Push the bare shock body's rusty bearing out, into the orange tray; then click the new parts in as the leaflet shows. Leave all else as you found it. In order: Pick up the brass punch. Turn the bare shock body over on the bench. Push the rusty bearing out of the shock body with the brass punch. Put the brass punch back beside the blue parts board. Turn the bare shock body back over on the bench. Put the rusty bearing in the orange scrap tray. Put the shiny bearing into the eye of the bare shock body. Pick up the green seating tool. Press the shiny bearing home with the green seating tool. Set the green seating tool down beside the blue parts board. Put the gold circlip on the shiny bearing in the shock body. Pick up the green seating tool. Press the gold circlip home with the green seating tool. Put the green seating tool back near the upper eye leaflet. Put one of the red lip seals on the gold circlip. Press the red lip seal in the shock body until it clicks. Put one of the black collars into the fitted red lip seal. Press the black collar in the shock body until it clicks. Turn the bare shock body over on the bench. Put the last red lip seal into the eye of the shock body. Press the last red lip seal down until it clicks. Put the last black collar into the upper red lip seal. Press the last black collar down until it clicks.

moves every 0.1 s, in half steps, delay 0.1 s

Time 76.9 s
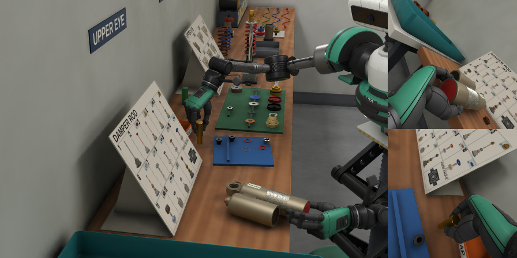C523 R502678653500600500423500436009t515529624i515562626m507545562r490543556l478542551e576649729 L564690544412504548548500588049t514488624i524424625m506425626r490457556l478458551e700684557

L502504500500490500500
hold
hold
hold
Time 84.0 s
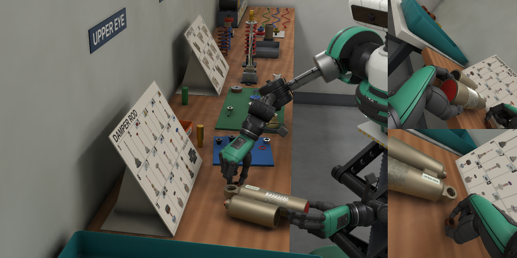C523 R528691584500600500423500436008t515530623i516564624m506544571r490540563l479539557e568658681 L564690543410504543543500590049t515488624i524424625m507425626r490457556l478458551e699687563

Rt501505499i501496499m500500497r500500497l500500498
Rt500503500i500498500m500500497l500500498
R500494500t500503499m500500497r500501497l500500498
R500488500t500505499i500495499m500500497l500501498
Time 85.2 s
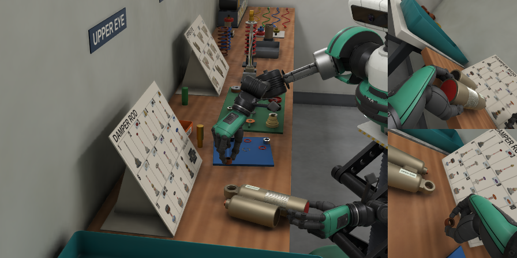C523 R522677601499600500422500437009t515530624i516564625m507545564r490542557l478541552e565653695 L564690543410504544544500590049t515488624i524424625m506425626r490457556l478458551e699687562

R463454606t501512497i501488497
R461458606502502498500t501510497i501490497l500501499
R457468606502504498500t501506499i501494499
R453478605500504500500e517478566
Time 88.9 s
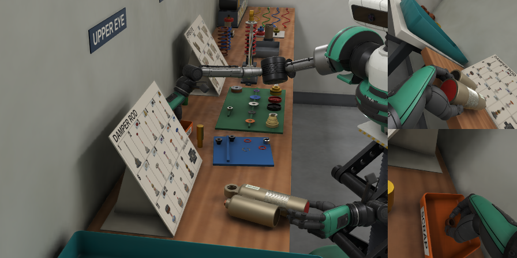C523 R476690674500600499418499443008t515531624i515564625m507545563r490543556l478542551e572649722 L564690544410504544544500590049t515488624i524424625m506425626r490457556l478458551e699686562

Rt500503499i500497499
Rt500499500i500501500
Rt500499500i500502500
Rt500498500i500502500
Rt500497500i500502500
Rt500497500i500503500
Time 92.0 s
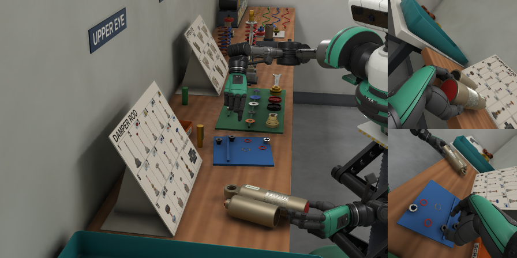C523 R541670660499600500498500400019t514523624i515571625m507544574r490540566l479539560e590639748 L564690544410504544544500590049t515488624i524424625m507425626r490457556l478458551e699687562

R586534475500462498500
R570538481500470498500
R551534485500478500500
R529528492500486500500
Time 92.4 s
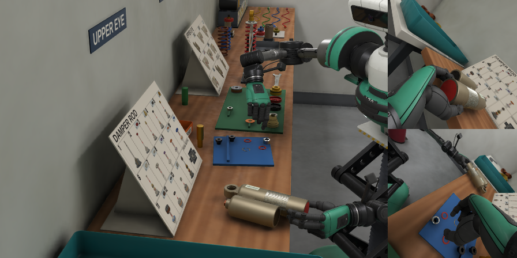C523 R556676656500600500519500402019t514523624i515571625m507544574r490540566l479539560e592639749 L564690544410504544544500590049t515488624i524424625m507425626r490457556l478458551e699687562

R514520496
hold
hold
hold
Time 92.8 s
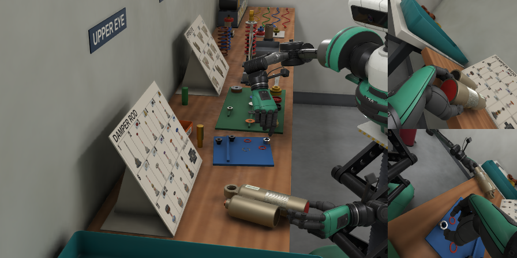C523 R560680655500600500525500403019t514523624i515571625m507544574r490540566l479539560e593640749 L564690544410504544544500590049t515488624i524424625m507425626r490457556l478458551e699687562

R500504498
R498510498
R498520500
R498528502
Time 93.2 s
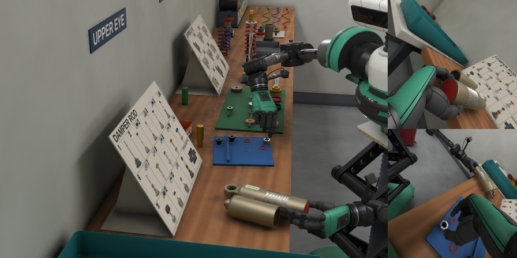C523 R560682655500600500525500403019t514523624i515571625m507544574r490540566l479539560e593641749 L564690544410504544544500590049t515488624i524424625m507425626r490457556l478458551e699687562

R500532502
R500532500
R500526498
R500520500
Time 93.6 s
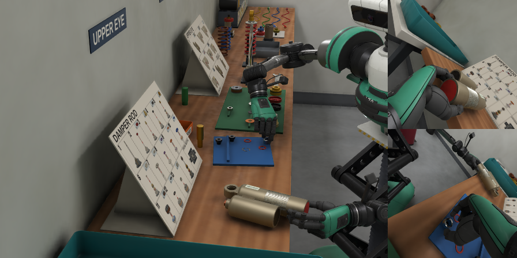C523 R560689655500600500525500403019t514523624i515571625m507544574r490540566l479539560e593642749 L564690544410504544544500590049t515488624i524424625m507425626r490457556l478458551e699687562

R502510500
R502506500
Rt501504500i500497500l500500499
Rt501509499i501492499m500500497r500501498l500500498
Rt502515497i502486497r500500497l501500497
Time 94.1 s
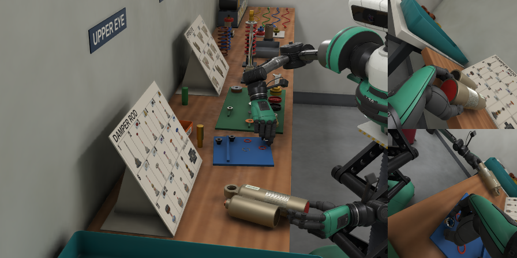C523 R560689655500600500525500403019t514523624i515570625m507544574r490540566l478539559e593642749 L564690544410504544544500590049t515488624i524424625m507425626r490457556l478458551e699687562

Ri502487497m500500497r500500497
Rt501509498i500495499m500500497r500500497l501501497
Rt500498501i499505502m500500497r500500497
R502500500t500499501i499502501m500500499r500500499l500500499
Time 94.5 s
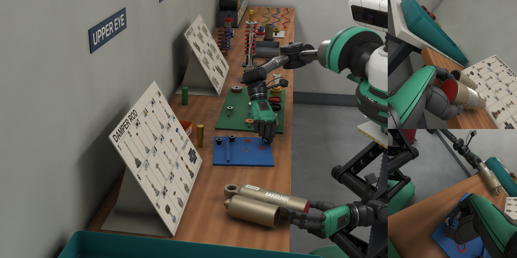C523 R560690656500600500525501403010t515528623i516563624m507544570r490540562l479540556e593642749 L564690544410504544544500590049t515488624i524424625m507425626r490457556l478458551e699687562

R502492502t501500500i501500500m500500502r500500502l500499501
R502490502t501504500i500498500m499500505r500500504l500499504
Rt501511498i501491498m499500501r500501501l500500501
R500496500t501516496i501486496m500500497r500501498l500501498
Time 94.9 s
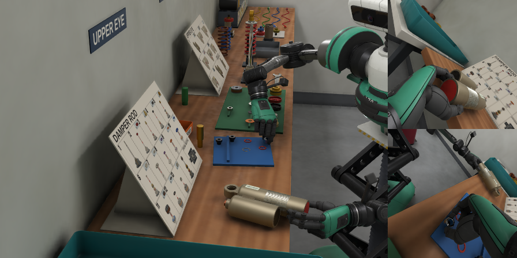C523 R560688656500600500525500403011t515528624i516564625m506544572r490540564l479539558e594642749 L564690544410504544544500590049t515488624i524424625m507425626r490457556l478458551e699687562

Rt501514496m500500497r500500497l501501497
R500498500t501515495i502484495m500500497r500500497l501501498
Rm500500497r500500497l501501498
Rl500500498
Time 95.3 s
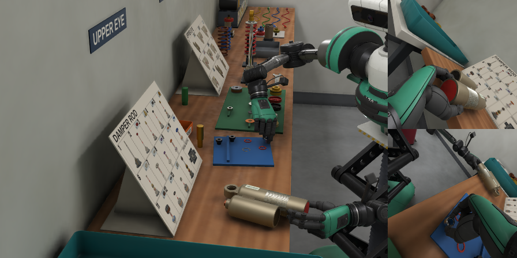C523 R560688656500600500525500403008t515530624i515563625m506544568r490541561l479540555e594641749 L564690544410504544544500590049t515488624i524424625m507425626r490457556l478458551e699687562

Rt501515496m500500497r500501497l500500498
hold
R500498500m500500497l500501498
R500494500m500501498r499501498
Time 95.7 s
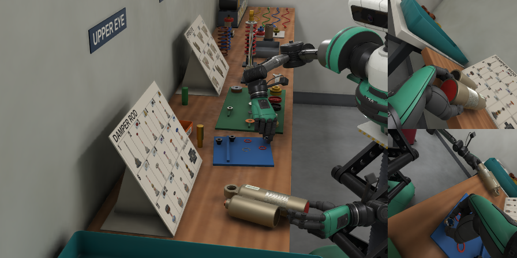C523 R560688656500600500525500403009t515530624i515563625m506544565r490541558l479540552e594641750 L564690544410504544544500590049t515488624i524424625m507425626r490457556l478458551e699687562

R500486498
R497476490
R491470477498502500500e482510484
R480470454498506500500e465530464
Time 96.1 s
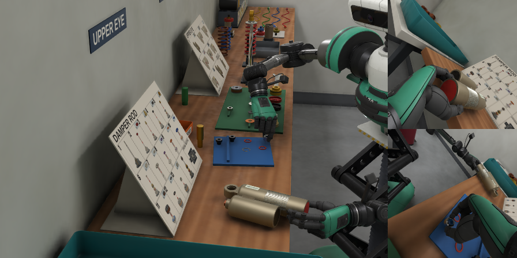C523 R559685655500600500525500403009t515530624i515563625m506545563r490542556l478541551e592642748 L564690544410504544544500590049t515488624i524424625m507425626r490457556l478458551e699687562

R471476433500508500500e451546444
R465482412500512498500
R459486400500514500500
R456488395500514500500
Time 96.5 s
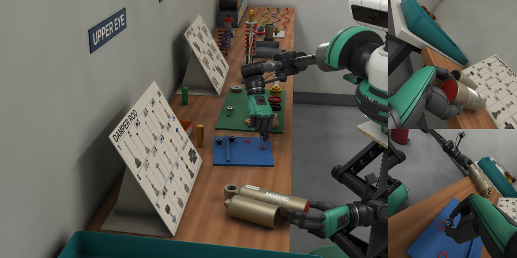C523 R553680641501600500518499402009t515530624i515563625m506545563r490542556l478541551e581652734 L564690544410504543544500590049t515488624i524424625m507425626r490457556l478458551e699686563

R454490393500514500500
R454490393500514502500
R456490393498514502500
R456490395498514502500
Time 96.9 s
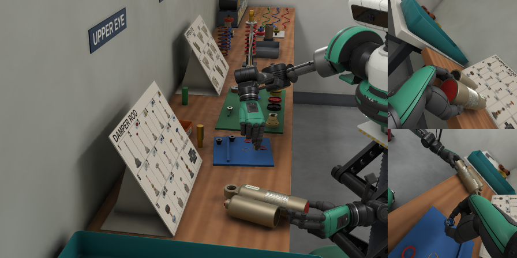C523 R545679622501600500510500401009t515530624i515563625m506545563r490542556l478541551e572656718 L564690544410504543544500590049t515488624i524424625m507425626r490457556l478458551e699687563

R456490395498516500500
R454490395500516502500
R454490395500514502500
R454490395498514502500
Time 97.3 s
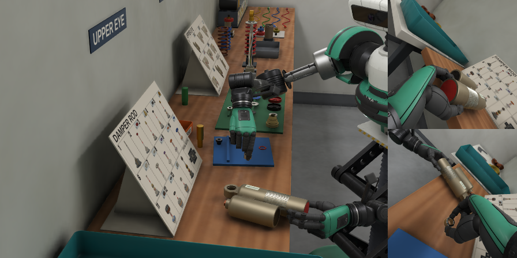C523 R535677598501600501499501400009t515530624i515563625m506545563r490542556l478541551e565653691 L564690544410504543544500590049t515488624i524424625m507425626r490457556l478458551e699687563

R456492395498514502500
R457492397498516502500
R457494403498514502500
R464500420498512502500
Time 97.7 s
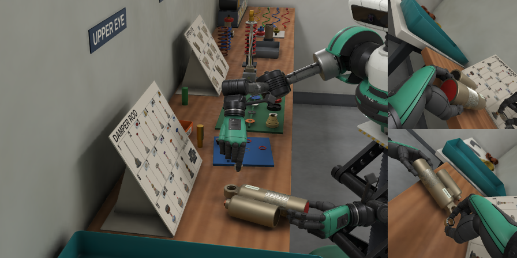C523 R527675577501600500489500401009t515530624i515563625m506545563r490542556l478541551e565646670 L564690544410504543544500590049t515488624i524424625m507425626r490457556l478458551e699687563

R472508439498508502500
R483512464498506502500
R490510483
R496506497
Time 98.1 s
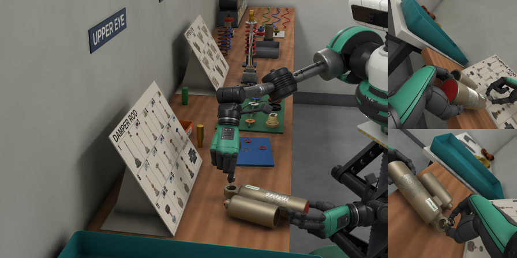C523 R522676566500600500484500401009t515530624i515563625m506545563r490542556l478541551e568642660 L564690543410504544544500590049t515488624i524424625m507425626r490457556l478458551e699687563

hold
hold
hold
R500504500499500496500
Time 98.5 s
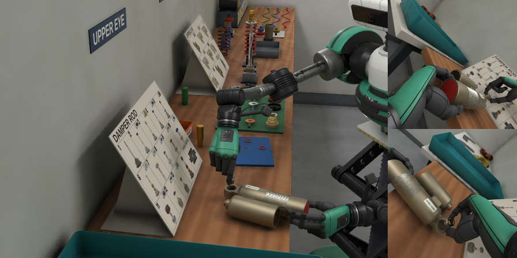C523 R522677566500600499484499401009t515530624i515563625m506545563r490542556l478541551e568642660 L564690543410504544544500590049t515488624i524424625m507425626r490457556l478458551e699687562

R502510502499500494500
R504516503501500490500
R504518503500500488500
R502518502501500490500
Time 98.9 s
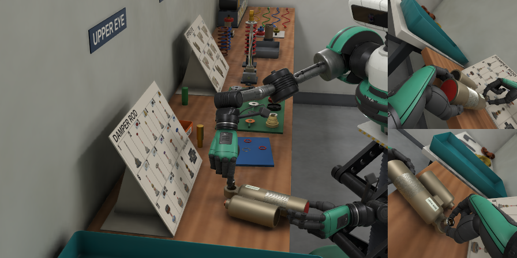C523 R523679567506600500484501401009t515530624i515563625m506545563r490542556l478541551e568643659 L564690543410504544544500590049t515488624i524424625m507425626r490457556l478458551e699687562

R500516502
R500512500
R500506500t500516495m500500499r500501500
hold
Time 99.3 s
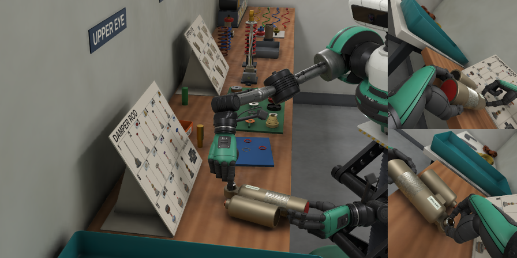C523 R523681567508600499484501401009t515529624i515562625m506545563r490542556l478541551e569643658 L564690543410504543544500590049t515488624i524424625m507425626r490457556l478458551e699686562

R500506502
hold
hold
R500502500e496494502
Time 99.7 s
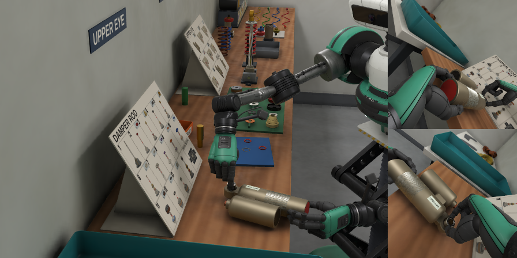C523 R523681566508600499484500401009t513530624i515563625m506545562r490543556l478541551e569643658 L564690543410504543543500590049t515488624i524424625m507425626r490457556l478458551e699686563

R500498500e494488503
R500496498e494488503
R500498498e496492501
R500504500
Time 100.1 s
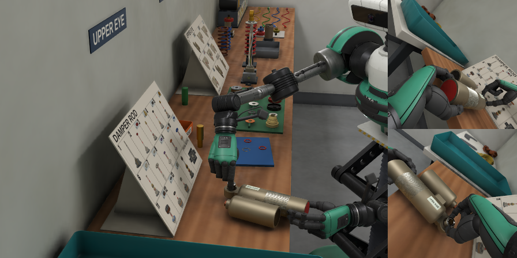C523 R523681566508600500484501401009t513530624i515563625m506545562r490543556l478541551e568641659 L564690543410504543543500590049t515488624i524424625m507425626r490457556l478458551e700687563

R500506500
Rt503515496
hold
hold
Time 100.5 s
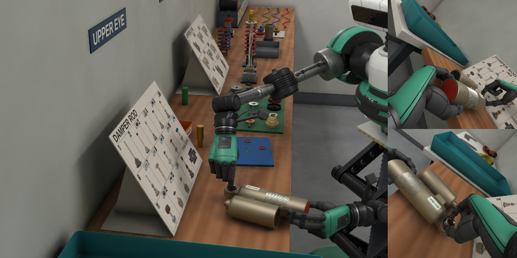C523 R523681566508600499484501401009t514530624i515562625m506545562r490543556l478541551e568641659 L564690543410504543543500590049t515488624i524424625m507425626r490457556l478458551e699687563

R500500500500500500500
hold
hold
hold
Rt501510497i501491497
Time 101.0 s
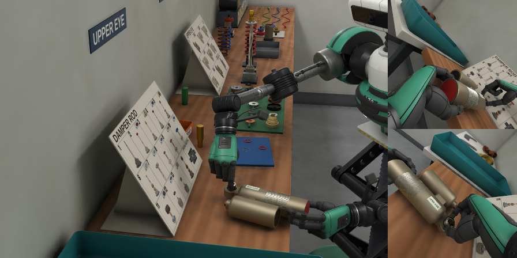C523 R523681566508600499484501401009t514530624i515562625m506545562r490543556l478541551e568641659 L564690543410504543543500590049t515488624i524424625m507425626r490457556l478458551e700687563

Rt500502500i500498500
Rt500499500i500501500
Rt500499500i500502500
Rt500499500i500502500
Rt500498500i500503500
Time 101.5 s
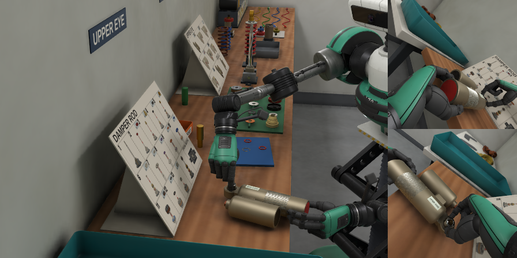C523 R523681566508600499484501401012t514527624i515564625m506545562r490543556l478541551e568641659 L564690543410504543543500590049t515488624i524424625m507425626r490457556l478458551e700687563

hold
Ri500503500
R500498500t501497500i500505500m500500501r500500501l500500501
R500494500t501496500m500499505r500499502l500500503
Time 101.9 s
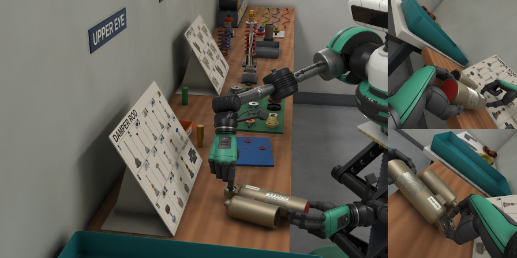C523 R523682566508600499484501401016t514525624i515568625m506545562r490543556l478541551e568641659 L564690543410504543543500590049t515488624i524424625m507425626r490457556l478458551e699687563

R499486506m500498507r500498506l500499503
R496476519500504500500i500502501m500498508r500499504l501498505
R491468539500508500500m500500506l500499503
R487470568502512500500t501500500m500501504r500500502l500500503
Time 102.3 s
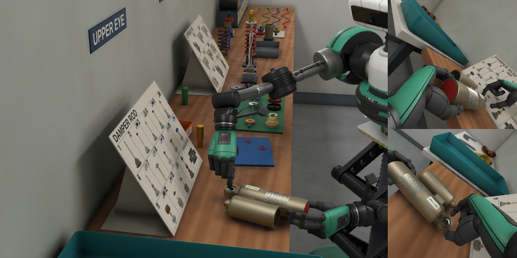C523 R522677570508600499482501402020t514522624i515572626m506543571r490541561l478540556e566641663 L564690543410504543543500590049t515488624i524424625m507425626r490457556l478458551e699687563

R484476593502514500500m500500502r500500502l500500502
R482484609500518500500m500500502r500500502
R481486617500518500500r500500502l501500501e490516612
R479488620502520500500r500500502l501500501e496508609
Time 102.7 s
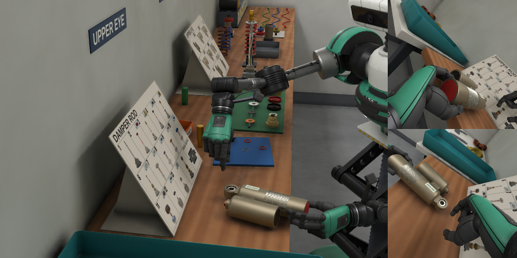C523 R518674590507600499470501404021t515522624i515572626m507543574r490541564l478540558e562646684 L564690543410504543543500590049t515488624i524424625m507425626r490457556l478458551e699687562

R479486620502520500500
R479488620502520500500r500499501l500499501
R479486620502518500500r500499501
R479486620502518500500
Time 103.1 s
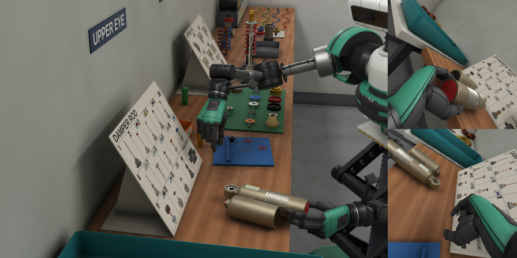C523 R514671614506600499458501409021t515522624i515572626m507543574r490540566l478539559e564647704 L564690543410504543543500590049t515488624i524424625m507425626r490457556l478458551e699687562

R479486620502518500500
R479486620502520502500
R479488620502520500500e535484584
R479488620500520500500e536478580
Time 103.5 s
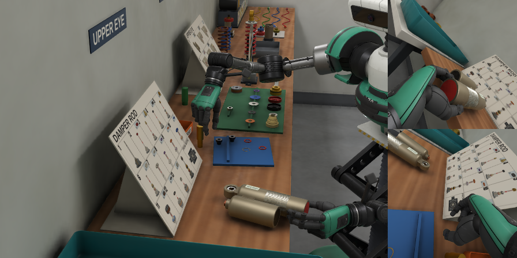C523 R510668638505600499446502416021t515522624i515572626m507543574r490540566l478539560e569645721 L564690543410504543544500590049t515488624i524424625m507425626r490457556l478458551e699687562

R479486620500518500500
R481490619502518502500
R479492620502520502500
R479496620502520500500
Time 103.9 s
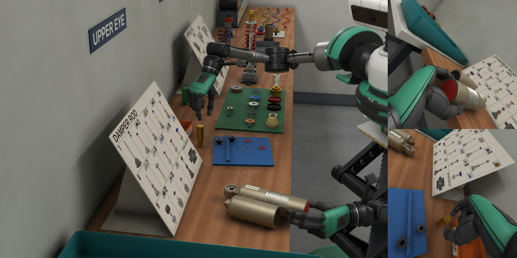C523 R505666662504600498435501424021t515522624i515572626m507543574r490540566l478539560e578641736 L564690543410504543544500590049t515488624i524424625m507425626r490457556l478458551e699687562

R479498622502520500500
R481498621502518502500
R481498619502518502500
R481500619502520500500
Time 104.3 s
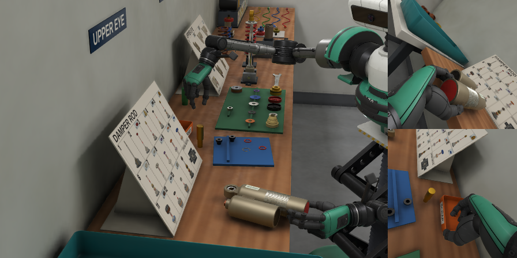C523 R501666686503600499425502433021t515522624i515572626m507543574r490540566l478539560e586636746 L564690543410504543544500590049t515488624i524424625m507425626r490457556l478458551e699687562

R479500620502520500500
R481500619502520502500
R481500619500520502500
R481500619500520502500
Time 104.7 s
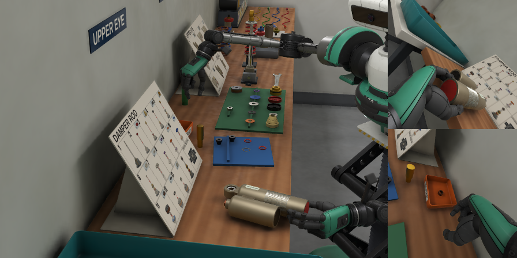C523 R497666710502600499417501445021t515522624i515572626m507543574r490540566l478539560e593631751 L564690543410504543544500590049t515488624i524424625m507425626r490457556l478458551e699687562

R479500620502518502500
R481500619502518502500
R481504617502520500500
R482510615502520500500
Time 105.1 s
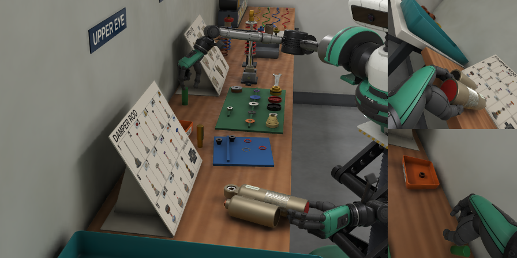C523 R493666732501600499411501454021t515522624i515572626m507543574r490540566l478539560e594630752 L564690543410504543544500590049t515488624i524424625m507425626r490457556l478458551e699687562

R483516603502518502500e491502495
R486522582502514502500e489504493
R491524558502510502500e491504495
R496522531
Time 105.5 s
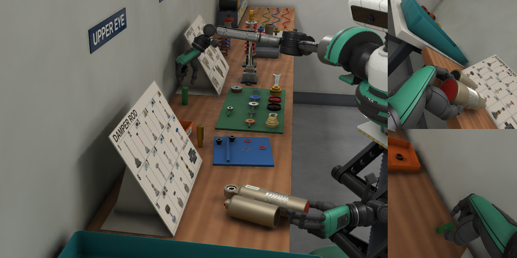C523 R489670752501600499406500465021t515522624i515572626m507543574r490540566l478539560e592631751 L564690544410504543544500590049t515488624i524424625m507425626r490457556l478458551e699687562

R498514512
R498506502
hold
hold
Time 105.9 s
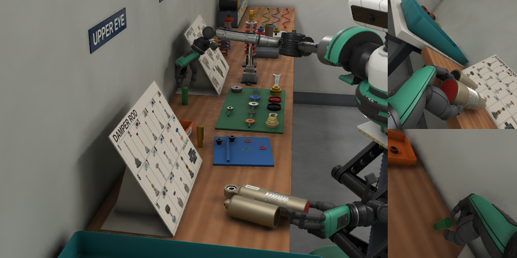C523 R488672754500600500406500466021t515522624i515572626m507543574r490540566l478539560e592631750 L564690544410504543544500590049t515488624i524424625m507425626r490457556l478458551e699687562

hold
R500502498
R498508498
R498516498
R498524498
R498530498
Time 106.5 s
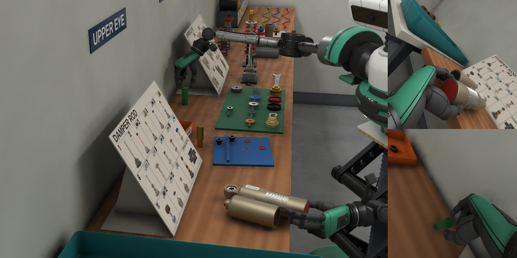C523 R488674754500600500406500466021t515522624i515572626m507543574r490540566l478539560e592632750 L564690544410504543544500590049t515488624i524424625m507425626r490457556l478458551e699687562

R498534498
R500530500
R500522500
R500514500
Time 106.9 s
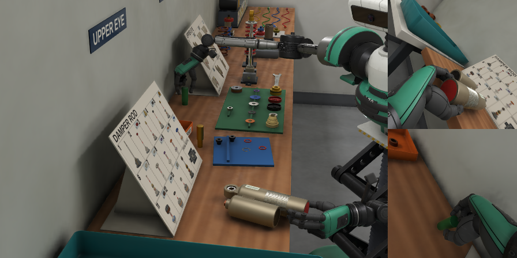C523 R488681753500600500406500466021t515522624i515572626m507543574r490540566l478539560e591634750 L564690544410504543544500590049t515488624i524424625m507425626r490457556l478458551e699687562

R500508500
hold
hold
Rt500503500i500496500
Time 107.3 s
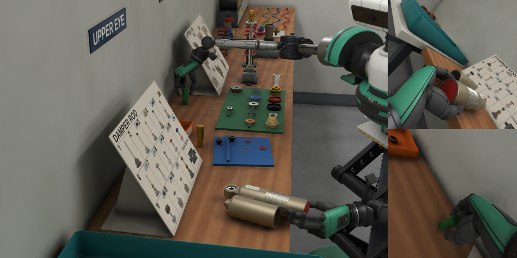C523 R488682754500600500406500466021t515522624i515572626m507543573r490540566l478539560e591634750 L564690543410504543544500590049t515488624i524424625m507425626r490457556l478458551e699687562

Rt500508500i500491500
Rt500512500i500488500
Rt500504499i500495498
Rt500508498i501491497m500500498r500500498l501501498
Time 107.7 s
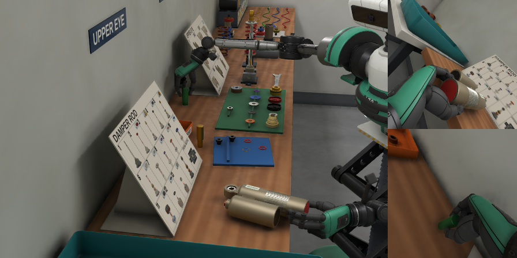C523 R488682754500600500406500466012t515527625i515565626m507543574r490540566l478539560e591634750 L564690543410504543544500590049t515488624i524424625m507425626r490457556l478458551e699687562

Rt501514495i502485494m500500497r500500497
Rt501516495m500500497r500500497l501501497
Rt501517495i503483495m500500497r500500497
Ri503484495m500500497r500500497l500500498
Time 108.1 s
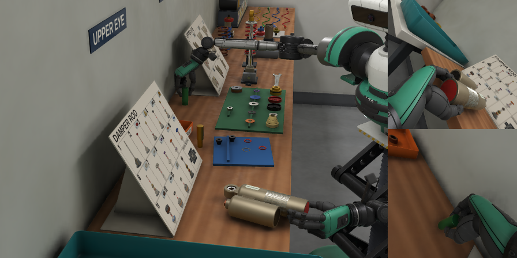C523 R488682754500600500406500466011t515528624i515564625m507544571r490540563l479540557e591634750 L564690543410504543544500590049t515488624i524424625m507425626r490457556l478458551e699687562

Rm500500497r500500497l500500498
Rm500500497r500500497l500500498
hold
R500496500m500500497r500501497l500501498
